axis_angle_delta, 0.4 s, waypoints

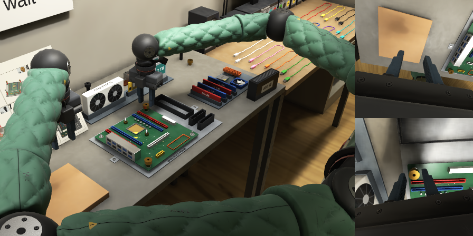R 839 -87 53, 0 -1 -100, -99 -12 0, 34. L 759 336 174, 0 0 -100, -6 -100 0, 42. Camera 50 830 823, 48 -67 -57, -80 -60 3

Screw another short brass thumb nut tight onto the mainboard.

right position: 1.3 -5.5 9.4; rotation: 0.00 -0.01 1.00 21.0
left position: -0.1 0.0 0.1
